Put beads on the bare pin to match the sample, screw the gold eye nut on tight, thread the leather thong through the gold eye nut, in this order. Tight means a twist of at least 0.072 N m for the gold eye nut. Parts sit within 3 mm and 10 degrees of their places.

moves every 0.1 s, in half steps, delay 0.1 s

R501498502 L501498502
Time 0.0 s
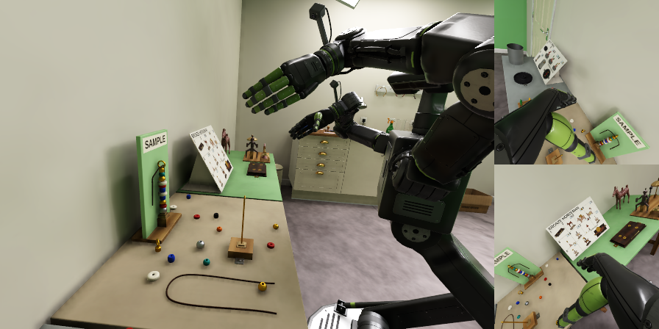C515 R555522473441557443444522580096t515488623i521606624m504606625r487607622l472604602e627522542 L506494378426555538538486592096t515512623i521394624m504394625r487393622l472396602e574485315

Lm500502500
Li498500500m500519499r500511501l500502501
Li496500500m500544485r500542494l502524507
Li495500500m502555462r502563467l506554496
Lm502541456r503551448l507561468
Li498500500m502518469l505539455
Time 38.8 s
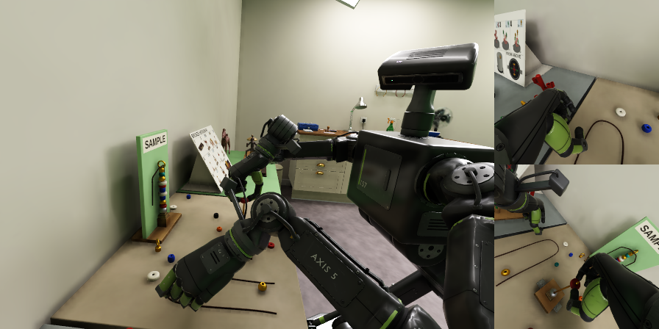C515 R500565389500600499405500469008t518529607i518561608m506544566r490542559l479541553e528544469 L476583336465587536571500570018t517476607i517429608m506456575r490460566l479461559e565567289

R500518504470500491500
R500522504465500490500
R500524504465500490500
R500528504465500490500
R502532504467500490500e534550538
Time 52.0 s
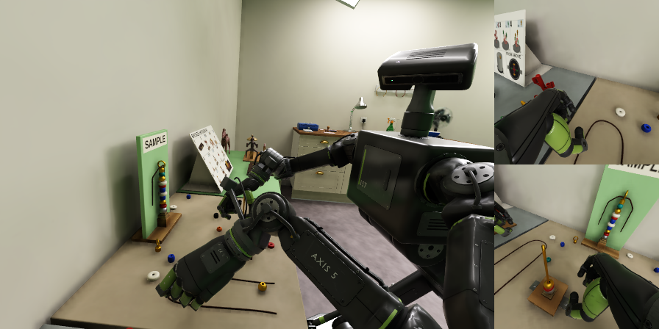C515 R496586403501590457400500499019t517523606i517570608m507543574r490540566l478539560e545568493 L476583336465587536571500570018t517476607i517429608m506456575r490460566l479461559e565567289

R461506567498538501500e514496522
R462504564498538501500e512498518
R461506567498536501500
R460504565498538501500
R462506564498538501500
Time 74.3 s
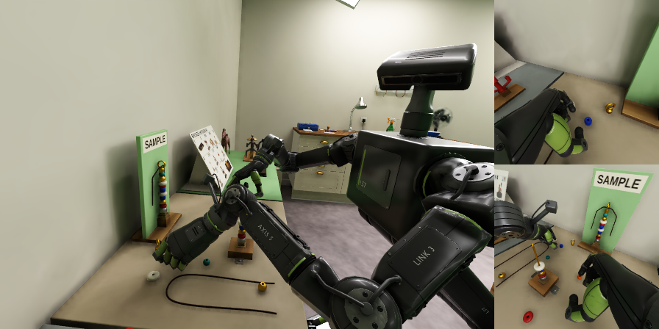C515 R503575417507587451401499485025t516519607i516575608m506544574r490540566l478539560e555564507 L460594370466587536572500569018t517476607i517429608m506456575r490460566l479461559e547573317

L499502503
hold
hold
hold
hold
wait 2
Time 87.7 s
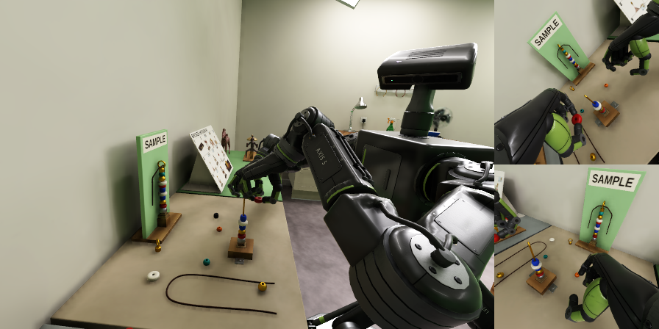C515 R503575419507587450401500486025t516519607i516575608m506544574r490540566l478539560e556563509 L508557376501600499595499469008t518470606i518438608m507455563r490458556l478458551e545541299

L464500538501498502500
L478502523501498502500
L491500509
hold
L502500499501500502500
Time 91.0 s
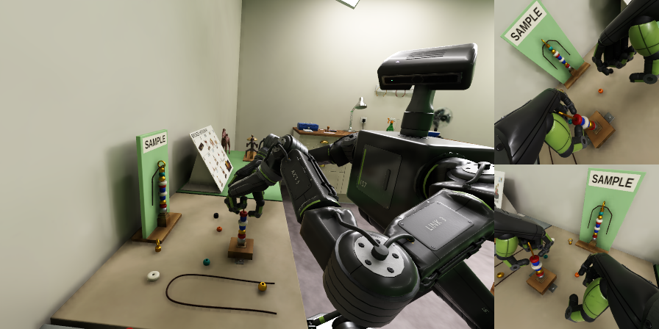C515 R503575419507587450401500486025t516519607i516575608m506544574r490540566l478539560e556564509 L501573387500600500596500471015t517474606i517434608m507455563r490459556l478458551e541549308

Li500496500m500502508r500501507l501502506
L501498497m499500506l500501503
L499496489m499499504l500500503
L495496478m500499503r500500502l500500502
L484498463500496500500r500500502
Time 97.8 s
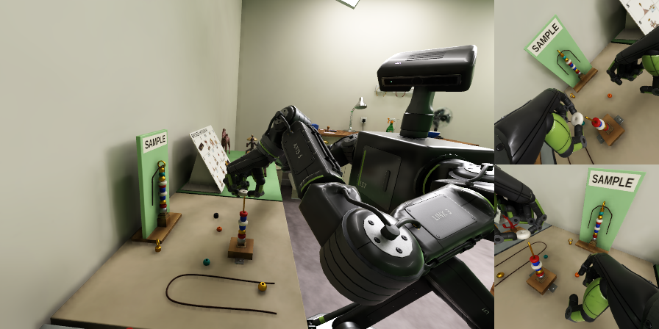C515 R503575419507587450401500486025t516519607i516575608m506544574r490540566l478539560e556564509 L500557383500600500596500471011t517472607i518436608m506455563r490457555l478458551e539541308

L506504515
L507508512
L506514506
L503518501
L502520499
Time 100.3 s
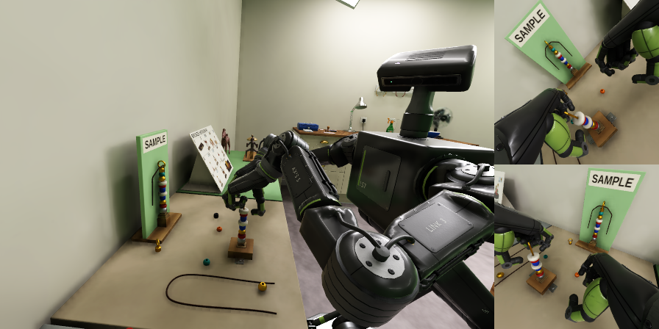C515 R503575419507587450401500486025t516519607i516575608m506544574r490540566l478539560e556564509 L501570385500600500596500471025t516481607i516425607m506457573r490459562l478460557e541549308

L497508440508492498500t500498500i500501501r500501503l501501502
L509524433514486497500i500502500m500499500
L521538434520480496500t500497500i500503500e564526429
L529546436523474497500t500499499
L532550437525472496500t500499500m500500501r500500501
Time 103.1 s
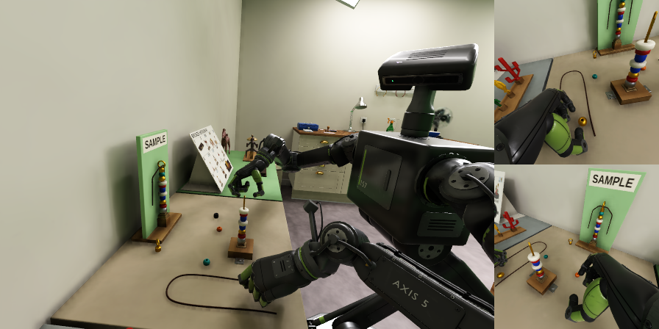C515 R503575418507587450401500486025t516519607i516575608m506544574r490540566l478539560e556564509 L515596351493591542599500517020t516477606i517428608m506457574r490460566l479461559e587558273

L499516512
L500518513t501496500i501505500
L502518512i500505500
L503512510t500499500i500505500
L500504504t500499500i500505500
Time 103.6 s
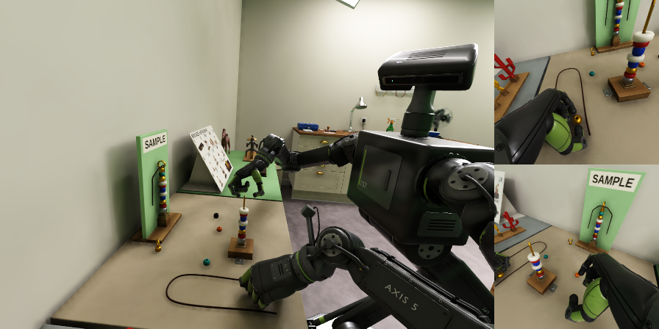C515 R503575418507587450401500486025t516519607i516575608m506544574r490540566l478539560e556564509 L515600354493591542599500516012t517473606i518434608m506457574r490460566l479461559e586561274

Lt500497500i500505500
Lt500496500i500505500
Lt500499500i500501500
L503498501t500499499i500502499r500500499
Lt501496498i501504497m500500498r500500497l500500498
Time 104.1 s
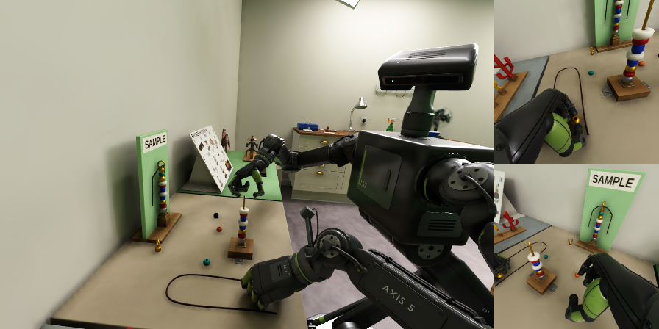C515 R503575418507587450401500486025t516519607i516575608m506544574r490540566l478539560e556564509 L514601355493591542599500517008t517471607i518439609m506457574r490460566l479461559e585562275

L501496502t501494497i501506496m500500497l501500497
L501486502i501506497m500500497r500500497
L500472504t500495498i501507497m500500497r500500497l501499497
L495448512m500500497r500500497
L491424525500502500500m500500497r500500497l500500498e458486511
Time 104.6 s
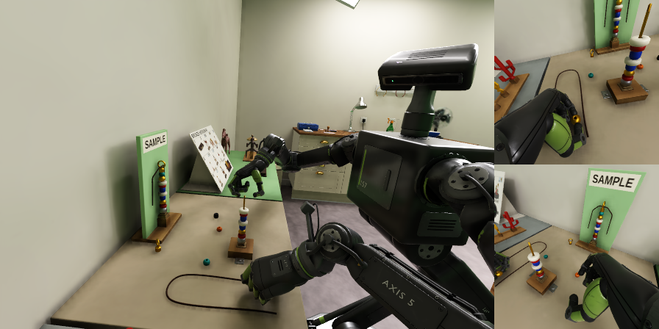C515 R503575418507587450401500486025t516519607i516575608m506544574r490540566l478539560e556564509 L514598355493591542599500517006t518469606i518439608m506457570r490460562l479460555e585561275

L486408537500506500500m500500497r500500497l500500498e441482521
L482402546500506500500e425484534
L479398550500506500500m500500497r500499497l500499498
L479398550500506500500
L480404552500508500500
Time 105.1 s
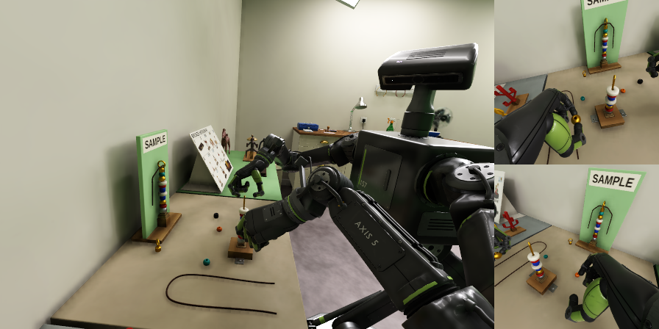C515 R503575418507587451401500486025t516519607i516575608m506544574r490540566l478539560e556564509 L509573366495591542599500512006t518469606i518439608m506457565r490460558l479460552e568557282

L479414554500508500500m500499498r499499499l500499499
L478438560501506502500
L476466561501504502500
L479488550500504500500m500499499r500498499
L487498534
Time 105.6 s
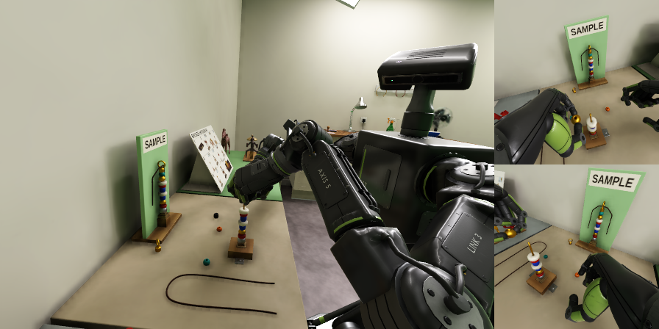C515 R503575419507587450401500486025t516519607i516575608m506544574r490540566l478539560e556564509 L503556381497591542600500506006t518469606i518439608m506456563r490459557l478458551e549551296

L495500516
hold
L502498499501500502500
hold
hold
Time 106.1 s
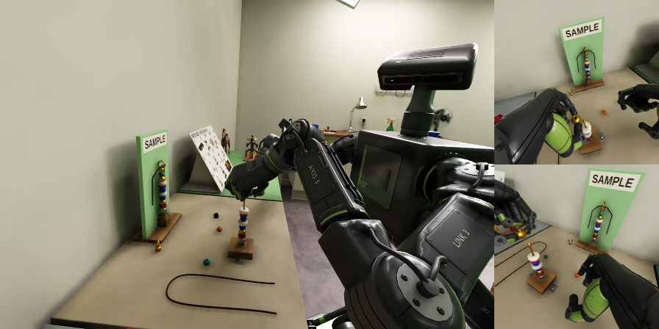C515 R503575419507587450401500486025t516519607i516575608m506544574r490540566l478539560e556564509 L501557384498591542600500506006t518469606i518439608m506455562r490457556l478458551e546551300

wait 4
L504498498
hold
L504498498
hold
hold
L501498506
L499498512
L501500518
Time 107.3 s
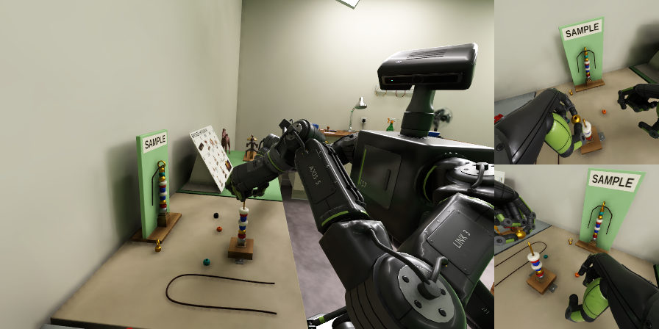C515 R503575419507587450401500486025t516519607i516575608m506544574r490540566l478539560e556564509 L502557385498591542600500506006t518469606i518439608m506455562r490457556l478458551e546551301

L501504518
L502510512
L503518505
L503524501e506508494
L502526499
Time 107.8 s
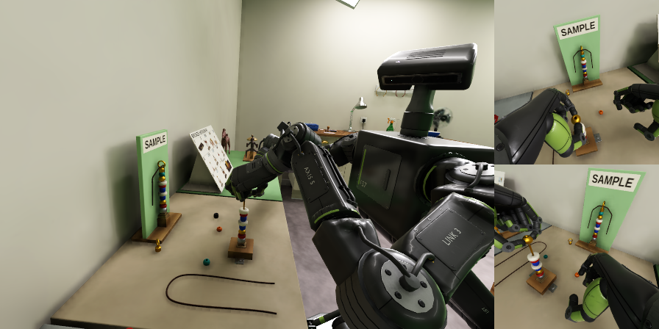C515 R503575419507587450401500486025t516519607i516575608m506544574r490540566l478539560e556564509 L501560388498591542600500506006t518469606i518439608m506455562r490457556l478458551e545552303

L502520499
L502514499
hold
hold
hold
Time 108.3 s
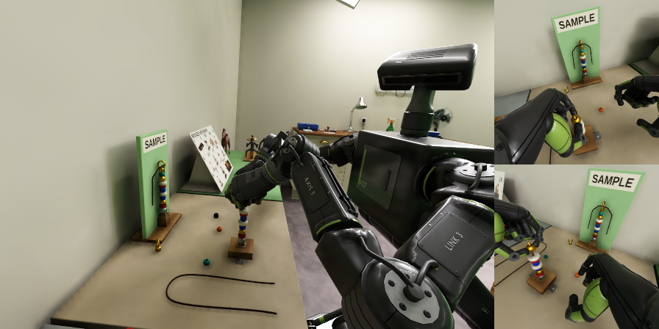C515 R503575419507587450401500486025t516519607i516575608m506544574r490540566l478539560e556564509 L501565388498591542600500506006t518469606i518439608m506455562r490457556l478458551e546554302

L502502499
L502506499
L502508499
L502508499t499497498i501506498
L502508499t500499499i501502499
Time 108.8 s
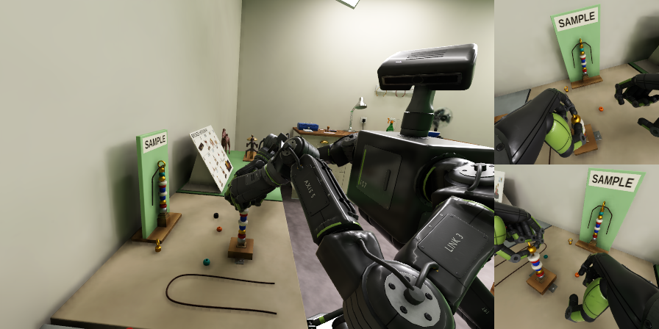C515 R503575419507587450401500486025t516519607i516575608m506544574r490540566l478539560e556564509 L501566388497591542600500506006t518469606i518439608m506455562r490457556l478458551e546555302

L502506499t500501500i500499500
L502502499t500504501i499497499
Lt500506501i499496499
Lt499508500i499491499m500501505r500502503l500501501
Lt499505500i499493500m500502507r500502506l500502505
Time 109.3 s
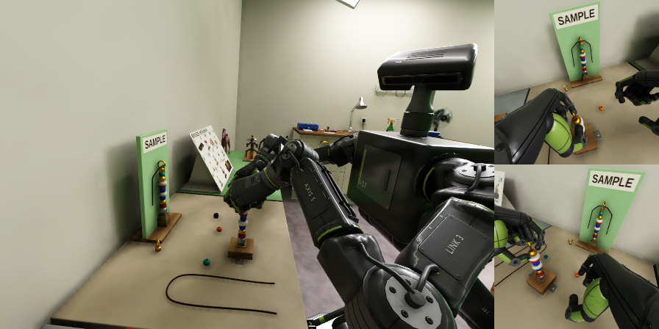C515 R503575419507587450401500486025t516519607i516575608m506544574r490540566l478539560e556564509 L501568388498591542600500506013t518473607i517435607m506455562r490457556l478458551e547556302

Lt499502499m500501509r500501504l500501504
L504498498m500500506r500500503l500501503
L503494489m500500505r500500502l500500502
L501492477i500501500
L497494461500498500500r500500502l501500502
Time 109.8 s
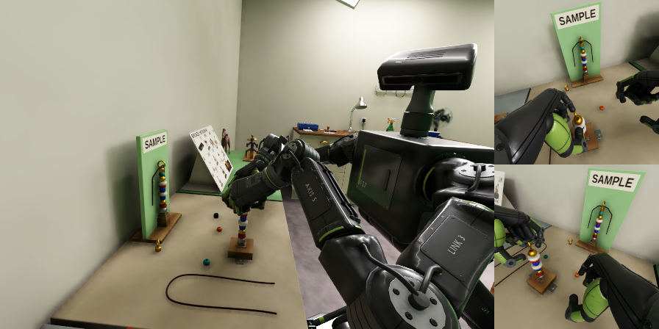C515 R503575419507587450401500486025t516519607i516575608m506544574r490540566l478539560e556564509 L501567387497591542600500506019t517477606i517429607m506457573r490459562l478460556e547556301

L490504448500496500500r500500502
L475530450503494501500r500500502l501500502
L462560459504490500500r500500502
L451580465504488500500
L447586470503486501500r500501501
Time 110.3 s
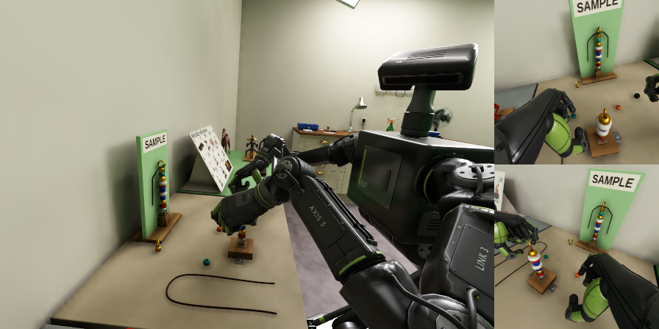C515 R503575419507587450401500486025t516519607i516575608m506544574r490540566l478539560e556564509 L495575375495590544599500512018t517477606i517430607m506457574r490459565l479460559e555559293

L447584474503486501500r500501501l500501501e517532502
L448576480504488503500e509526509
L458556489504490503500
L473534496503492501500
L488514499
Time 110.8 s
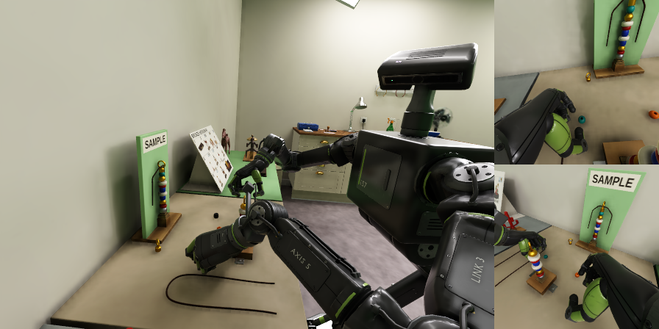C515 R503575418507587450401500486025t516519607i516575608m506544574r490540566l478539560e556564509 L481596369490588546597500522018t517477606i517430607m506457574r490460566l479461560e559568295

hold
hold
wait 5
L499502503
L499508507t501495500i501505500
L499516510
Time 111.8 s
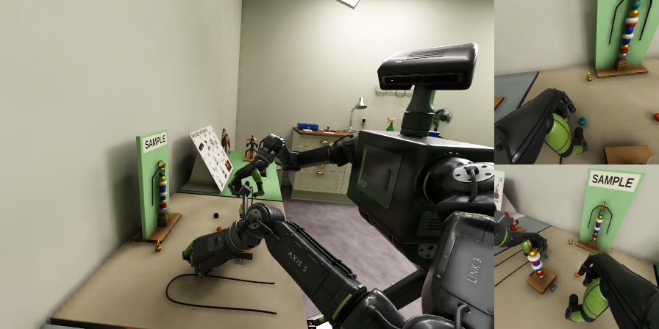C515 R503575419507587450401500486025t516519607i516575608m506544574r490540566l478539560e556564509 L480596370489588546597500523018t517477606i517430607m506457574r490460566l479461560e559568295

L498522513i501505500
L499520512t500498500i500505500
L500512509i500505500
Lt500498500i500505500
Lt500497500i500505500
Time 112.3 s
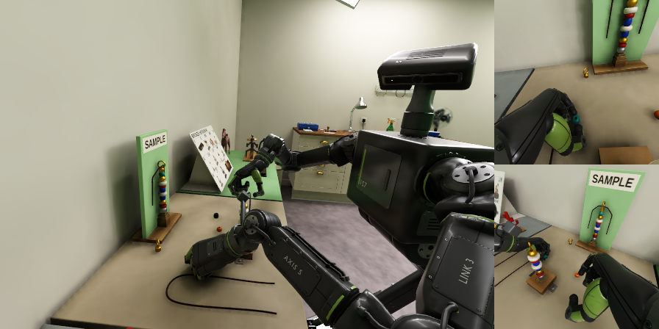C515 R503575419507587450401500486025t516519607i516575608m506544574r490540566l478539560e556564509 L479601373489588546597500523009t517471606i518438608m506457574r490460566l479461560e558571298

Lt500496500i500505500
Lt500499499i500502499
Lt501496498i501504498m500500498r500500498l500499498
Lt501494497i501506496m500500497r500500497l501500497
L502496499i501506497m500500497l501499497
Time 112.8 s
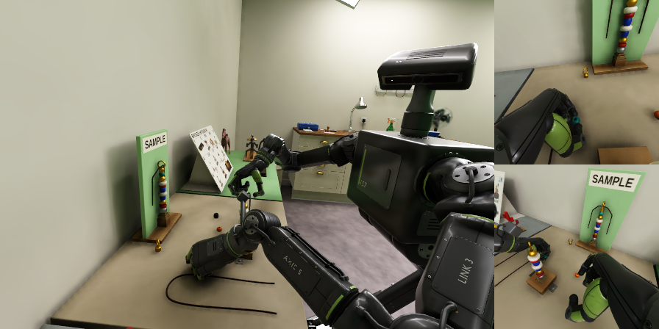C515 R503575419507587450401500486025t516519607i516575608m506544574r490540566l478539560e556564509 L479601373489588546597500523005t518469606i518441608m506457573r490460565l478461559e558571298

L502488499t500494498i501507497m500500497r500500497l501499497
L503472501t500495498m500500497r500500497
L509448504500502500500m500500497r500500497l500500498
L518426508500506500500m500500497r500500497l500500498
L526408513500508500500m500500497l500500498e480458493
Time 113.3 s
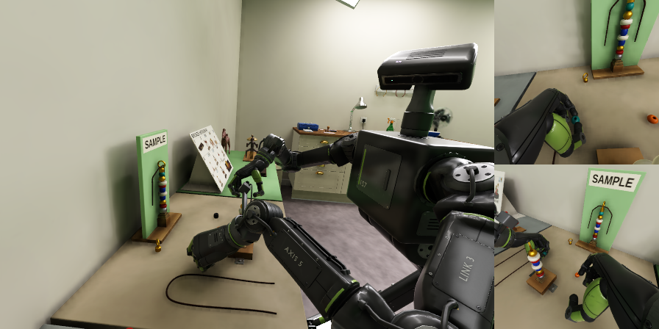C515 R503575419507587450401500486025t516519607i516575608m506544574r490540566l478539560e556564509 L480594373490588546598500522004t518468606i518441608m506457568r490460561l479460555e557569298

L531398515500510500500m500500497r500499497l500499498
L534394516500510500500
L535396518500510500500m500499498l500499498
L538402520500510500500m500499498r499499499
L541414521500510500500
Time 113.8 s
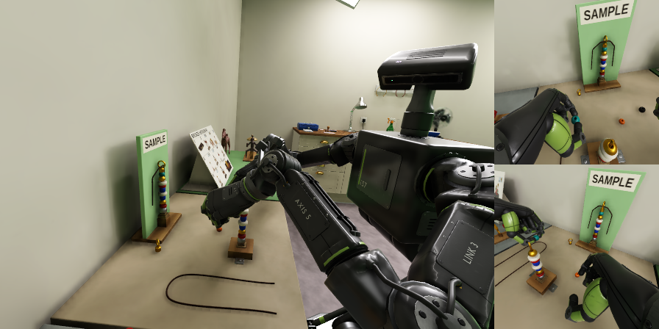C515 R503575419507587450401500486025t516519607i516575608m506544574r490540566l478539560e556564509 L489567378493588547599500514004t518468606i518441608m506456564r490459557l478459552e551558297

L547440524500510500500
L553466526500510500500m500499499r500499499
L546486523
L532498517500504500500e496494502
L516502509
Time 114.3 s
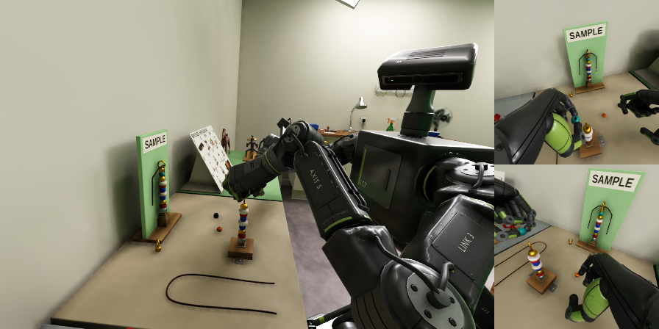C515 R503575419507587450401500486025t516519607i516575608m506544574r490540566l478539560e556564509 L501556384496588547600501506005t518468606i518441608m506455562r490458556l478459551e548552299

hold
hold
L502498499
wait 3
L501498506
L501500511
L501502515
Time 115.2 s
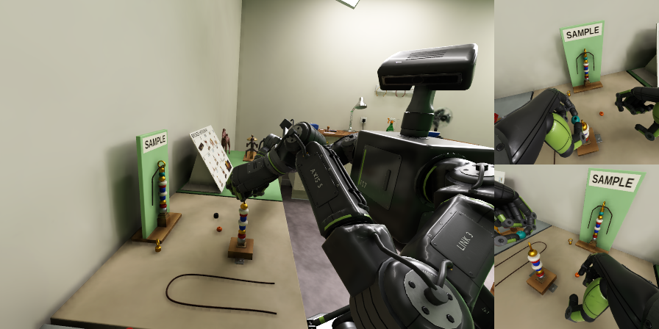C515 R503575419507587450401500486025t516519607i516575608m506544574r490540566l478539560e556564509 L502557386497588547600500506005t518468606i518441608m506455562r490458556l478459551e547551299

L500504516
L500510513
L501516506
L503522501
L504524498
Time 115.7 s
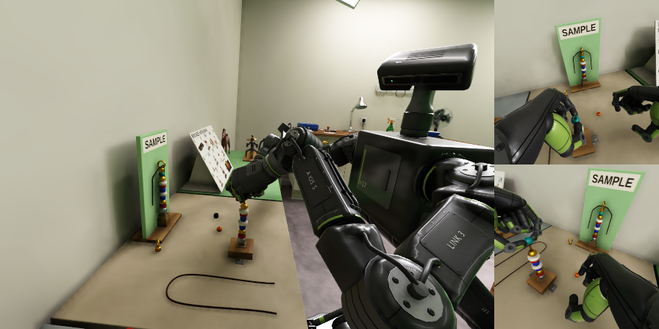C515 R503575419507587450401500486025t516519607i516575608m506544574r490540566l478539560e556564509 L501560389497588547600500506005t518468606i518441608m506455562r490458556l478459551e546553302

L504518498
L502512499
hold
hold
L503498501
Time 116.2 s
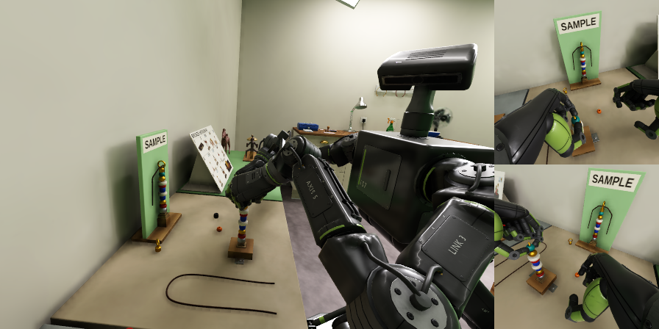C515 R503575419507587450401500486025t516519607i516575608m506544574r490540566l478539560e556564509 L501564389497588547600500506005t518468606i518441608m506455562r490458556l478459551e547556301

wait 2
L502498499
Lt500498499i501504498
L502500499t500501500i500501500
L502502499t500502500i500498500
Lt500504500i500496499
Lt499508500i499490499m500501503r500501502l500501502
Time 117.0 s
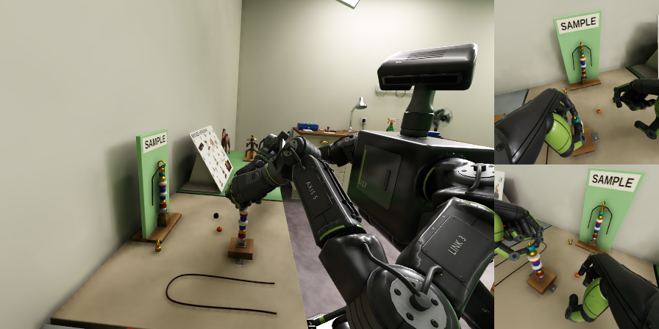C515 R503575419507587450401500486025t516519607i516575608m506544574r490540566l478539560e556564509 L501564389497588547600500506007t518469607i518439609m506455562r490458556l478459551e547556301

Lt499508500i499490499m500501506r500503503l501503503
Lt499504500i499495500m500500507r500501506l500502505
Lm500500506r500501504
L502496495t500499500m500500505r500500503l500500502
L503492485m500501504r500500502l501500502
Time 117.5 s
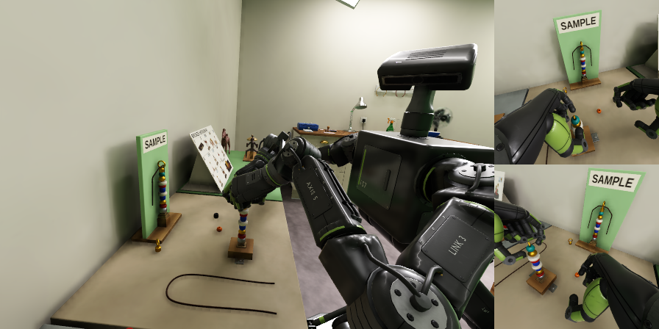C515 R503575419507587450401500486025t516519607i516575608m506544574r490540566l478539560e556564509 L501565389497588547600500506019t517477607i517430608m506456570r490460562l478461556e547556301

L498488471r500500502
L490484460m500500502r500500502l501500502
L469488460497504499500t499504500i499496500r500500502l500500502
L442494472493506499500r500500502
L419502489491508500500i500497500
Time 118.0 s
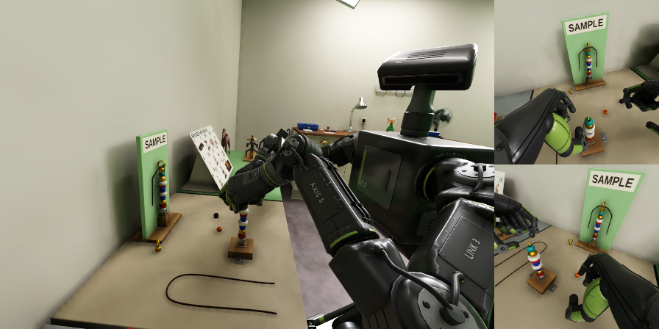C515 R504575419507587450401500486025t516519607i516575608m506544574r490540566l478539560e556564509 L498562381498589546600500505019t517477607i517430608m506456574r490460565l479461558e550554296

L405510501491510500500t500501500
L402522503489510501500
L406532503489510501500
L413546504490510503500e474496544
L420560504490510503500
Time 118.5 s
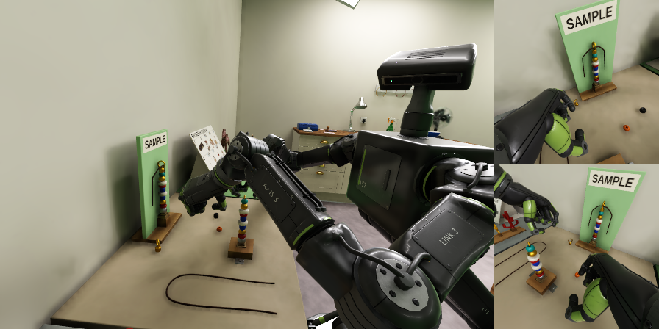C515 R503575419507587450401500486025t516519607i516575608m506544574r490540566l478539560e556564509 L474567380503592538600499495023t516480607i517427608m506456574r490460566l478461559e543552305

L422568503490510503500
L425572504490510503500
L428572505490510503500
L431568508490510503500
L446554509491508505500
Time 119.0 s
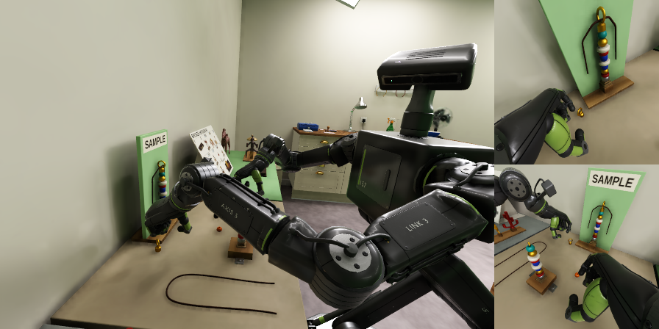C515 R503575419507587450401500486025t516519607i516575608m506544574r490540566l478539560e556564509 L453584380505595530599499485023t517480607i517427608m506456574r490460566l478461559e537554320

L464538508493504504500
L482520505
L494506501
hold
L502498499
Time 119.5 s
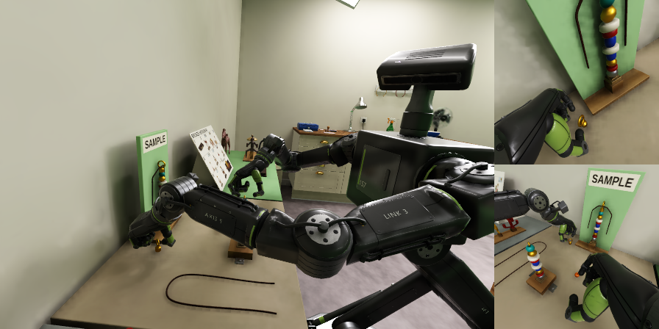C515 R503575419507587450401500486025t516519607i516575608m506544574r490540566l478539560e556564509 L444594381505597525598500481023t517480607i517427608m506456574r490460566l478461559e534553331

hold
hold
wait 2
L503504501
L504512503500502500500t500495500i500505500
L505524504
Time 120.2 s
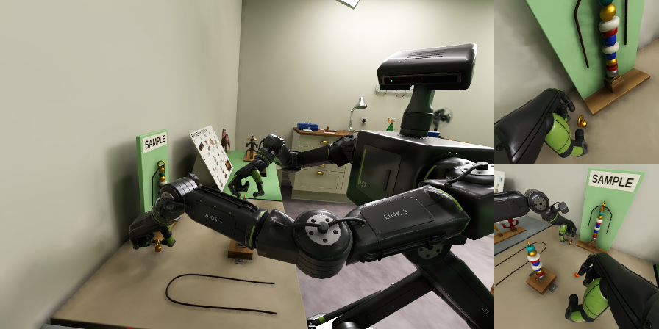C515 R503575419507587450401500486025t516519607i516575608m506544574r490540566l478539560e556564509 L443595382505597525598500481023t516480607i517427608m506456574r490460566l478461559e534553331

L506530506t501495500i501505500
L506528506i501505500
L505516504i501505500
Lt500499500i500505500
Lt500497500i500505500
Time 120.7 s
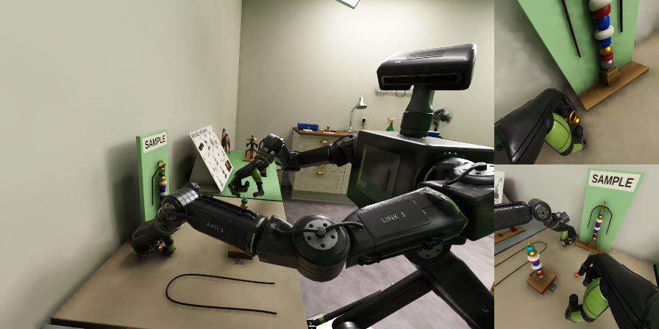C515 R503575419507587450401500486025t516519607i516575608m506544574r490540566l478539560e556564509 L444601383505597525598500481013t517474607i518435608m506456574r490460566l478461559e534556333

Lt500496500i500505500
Lt500496500i500505500
Lt500496500i500505500
Lt500496500i501505500
Lt500500499i500501499
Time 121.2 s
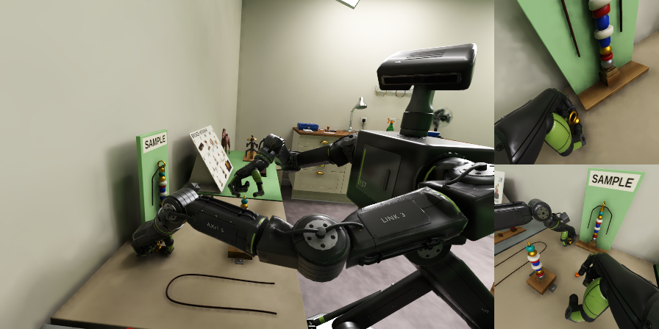C515 R503575419507587450401500486025t516519607i516575608m506544574r490540566l478539560e556564509 L444601383505597525598500481005t517469607i518442608m506456574r490460566l478461559e535557333

Lt501499498i501503498m500500499r500500499
Lt501496497i501505496m500500497r500500497l501499498
Lt501494498i501506497
Lm500500497r500500497l501499497
Lt499498499i501504498m500500497r500500497
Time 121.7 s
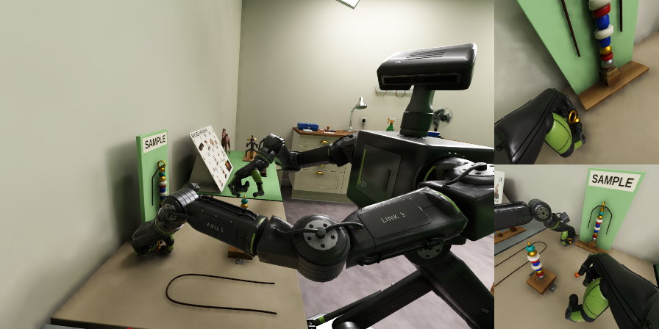C515 R503575419507587450401500486025t516519607i516575608m506544574r490540566l478539560e556564509 L444601383505597525598500481003t518468606i518442608m507456572r490460563l479460557e535557333

Lt499500499i501503498m500500497l500500498
L504496498m500500497r500499497l500500498
L504488498m500500497
L506474499l500499499
L517452498500498500500
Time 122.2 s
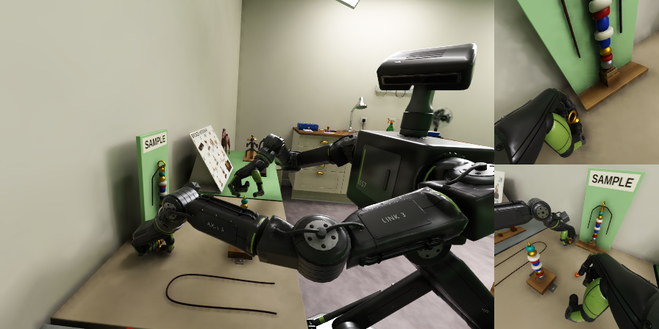C515 R503575419507587450401500486025t516519607i516575608m506544574r490540566l478539560e556564509 L444600383505597525598500481004t518468606i519442608m507456567r490459559l479460554e535556333

L530434497500492500500
L547418499501488502500r500499500e505480447
L559412500500486500500t500499499i500504498l500500499e507474446
L565410499500486500500t500498499m500500499r499499499e506472453
L568412500502486499500t500497499i501505498m500499498r499499498l500499498e505472463
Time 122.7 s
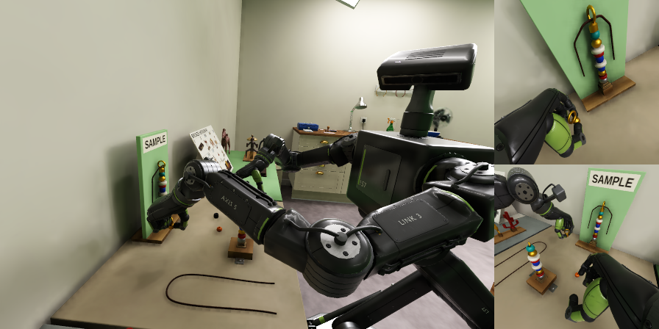C515 R503575419507587450401500486025t516519607i516575608m506544574r490540566l478539560e556564509 L455581383502597525599501490004t518468606i518442608m507456566r490458559l478459554e536552321

L572416499501484497500i501505497m500499498r500499498
L577424499501484497500t500496498i501506496m500499498r500499498l500499498
L586434499500484500500t500497498
L593446500500484500500m500500499
L599458498499486498500m500500499r500500499
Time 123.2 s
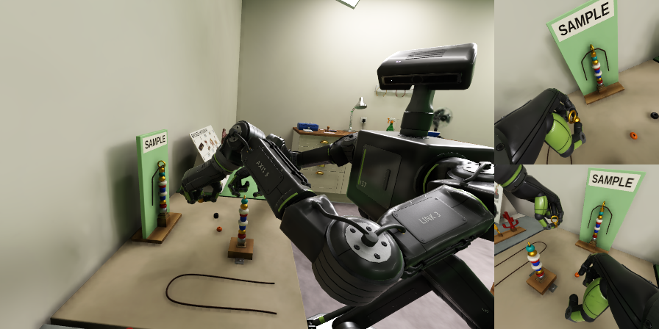C515 R503575419507587450401500486025t516519607i516575608m506544574r490540566l478539560e556564509 L475562384497597525600501505004t518467606i518442608m507455564r490457556l478458551e538546312

L599466498501486497500e505482484
L593478500501486497500
L584492500499488498500
L561500499499492498500e502494495
L538502500501496497500e502490492
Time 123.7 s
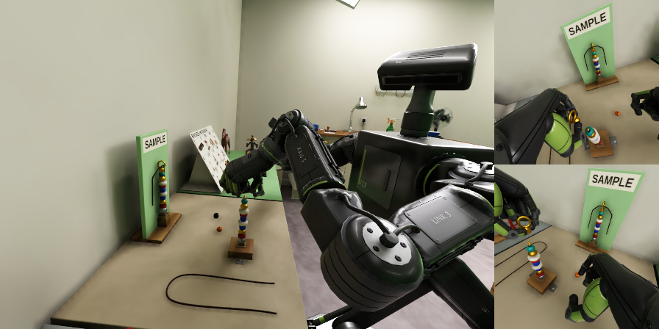C515 R503575419507587450401500486025t516519607i516575608m506544574r490540566l478539560e556564509 L499556384494597525598502517004t519467606i518442608m507455563r490457556l478458551e540543308

L519500501
L507500501499500498500t498499499i501505497
Lt498501499i501504498m500500501r500500501l501501501
Lm500501502r500500502l501501502
Lm500501503r500501502
